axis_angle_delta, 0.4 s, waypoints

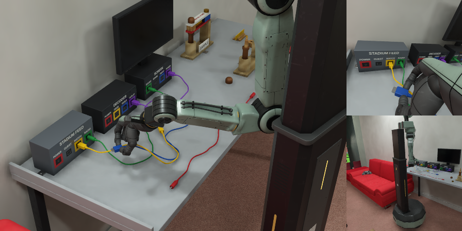R 381 305 94, 13 37 -92, 94 -35 -1, 6, tips 22 38 128, 24 72 131, 8 54 76, -14 51 67. Base. Camera -642 1056 1073, 60 -58 -56, -70 -72 0

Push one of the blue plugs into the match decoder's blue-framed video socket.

position: 7.9 -11.2 0.3; rotation: -0.01 0.00 -1.00 25.8; gripper: 0.0; thumb: 0.2 1.5 -0.7; index: 0.3 -1.5 -0.8; middle: 0.0 -0.1 0.1; ring: 0.0 0.0 0.0
base: 0.0 0.0 0.0
